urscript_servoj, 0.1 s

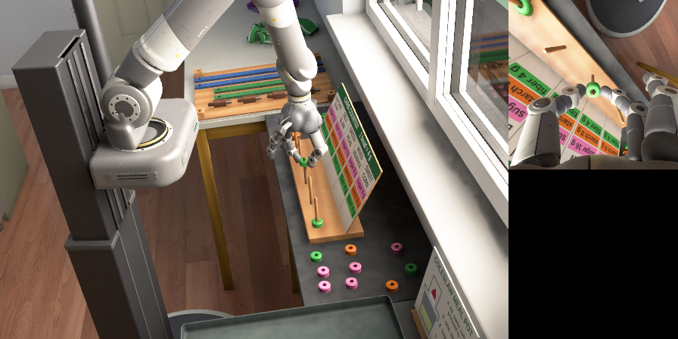R joints 0 40 35 126 -59 33 -79, 416 223 109, 0 1 -100, -82 57 1, 23, tips 0 -25 175, 30 94 177, 0 22 177, -30 94 176. Torso joints 878. Camera 531 -1227 1083, -14 81 -56, 99 10 -11
servoj([-0.0036, 0.7042, 0.6176, 2.2005, -1.0279, 0.5794, -1.3712])
rq_move(216)
set_thumb([0.000, -0.025, 0.175])
set_index([0.030, 0.094, 0.177])
set_middle([0.000, 0.022, 0.177])
set_ring([-0.030, 0.094, 0.176])
set_torso([0.878])

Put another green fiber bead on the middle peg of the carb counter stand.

servoj([-0.0548, 0.7503, 0.5553, 2.1905, -1.0762, 0.5254, -1.3017])
rq_move(240)
set_thumb([0.000, -0.021, 0.174])
set_middle([0.000, 0.015, 0.175])
